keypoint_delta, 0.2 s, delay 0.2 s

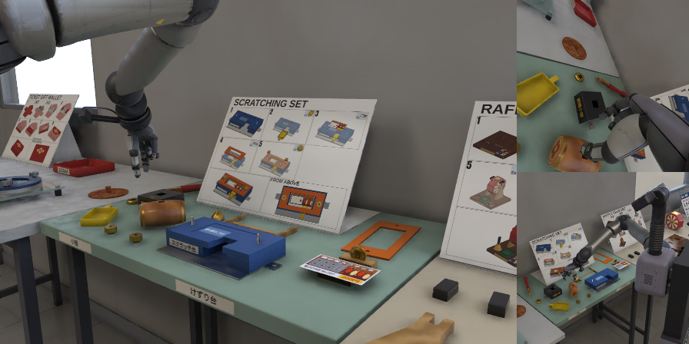R -257 191 963, 0 100 -1, 8 1 100, 28, tips 12 11 104, 13 67 105, 5 37 62, -8 34 55. Base. Camera 315, 0 20 98, 100 2 0

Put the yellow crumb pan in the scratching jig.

R420532569502501507497500498t500500500i500500500m500500500r500500499 B500500500
